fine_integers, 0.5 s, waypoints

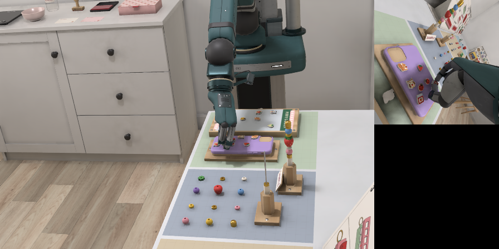R 717 -45 33, 4 -20 -98, 98 19 0, 3, tips 18 33 106, 19 58 108, 7 44 64. Camera 1908 85 733, -87 -16 -46, -11 99 -12
71656,-4524,3274,18894,22964,-1963,321,1790,3305,10649,1900,5816,10778,653,4436,6442

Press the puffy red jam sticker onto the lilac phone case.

71644,-4503,2662,19304,22860,-1906,363,1790,3207,10647,1891,5920,10785,653,4438,6432
